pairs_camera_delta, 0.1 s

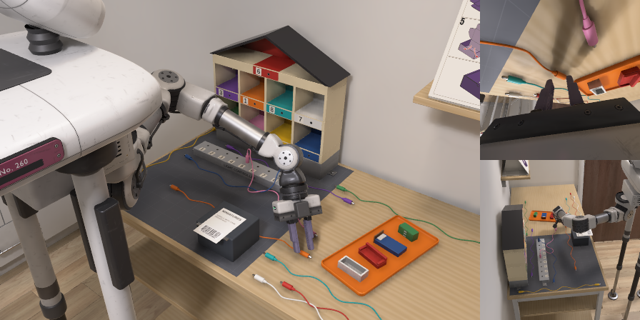R 157 214 1224, 17 99 0, 96 -16 23, 26. Base. Camera 865, -2 -85 -53

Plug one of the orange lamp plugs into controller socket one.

position x=-1 y=+1 z=+0 rotation rx=-0.5 ry=-8.3 rz=-5.6 | base forward=+0 left=+0 turn_left=+0.0
